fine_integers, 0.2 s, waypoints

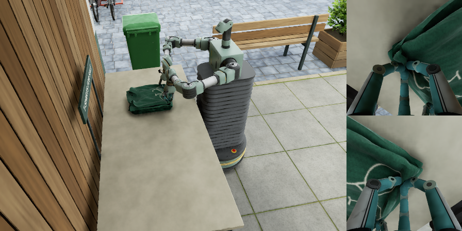R 485 -109 864, 11 0 -99, -99 3 -11, 1, tips 0 -14 143, 5 3 140, -5 3 139. L 487 70 865, 11 0 -99, 99 -3 11, 0, tips 0 13 144, 5 -2 140, -5 -2 140. Base. Camera 729 1694 2117, -12 -75 -65, -98 20 -4
48539,-10922,86431,-21359,21991,-1157,93,0,-1382,14310,504,279,13972,-514,273,13909,48733,7048,86506,21970,21336,1152,0,0,1279,14383,511,-246,13999,-504,-217,13961,0,0,0

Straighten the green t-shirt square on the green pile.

49128,-11039,86431,-21363,21992,-1155,1397,0,883,13096,-1696,-985,12371,1596,-907,12421,49322,6931,86506,21916,21267,1317,1502,0,-991,13125,-1689,994,12472,1689,924,12467,17,-43,0
